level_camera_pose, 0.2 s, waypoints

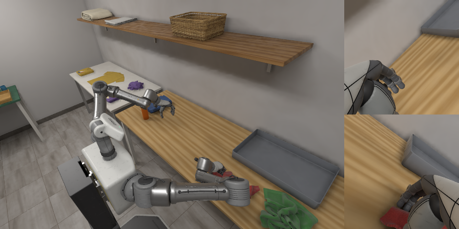R 198 1114 814, 4 100 2, 86 -4 51, 44, tips 14 22 134, 25 82 136, 6 82 135, -12 83 132. L -114 853 1183, 0 100 0, -90 0 -43, 69, tips 12 -8 134, 25 -93 135, 7 -93 135, -12 -94 131. Base. Camera 1131, -5 58 81, 100 9 0
R549779453504600502586496551044t500500500i500500500m500500500r500500500 L471713546500600500410500457069t500500500i500500500m500500500r500500500 B500500500

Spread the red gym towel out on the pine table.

R549780453504600502586496551046t500498500i500497500m500499500r500496500 Lr500501500
